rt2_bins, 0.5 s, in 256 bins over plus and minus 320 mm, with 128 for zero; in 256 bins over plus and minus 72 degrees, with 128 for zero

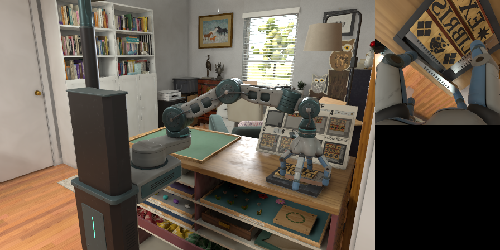R 318 -546 59, 0 -3 -100, -2 -100 3, 128, tips 0 -73 158, 103 0 153, 0 74 157, -103 0 153. Base. Camera -655 -725 500, 78 57 -26, 59 -81 -1

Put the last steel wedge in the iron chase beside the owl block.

0 128 137 127 126 128 122 76 128 128 128 128 128 128 128 128 128 128 128 128 128 128 128
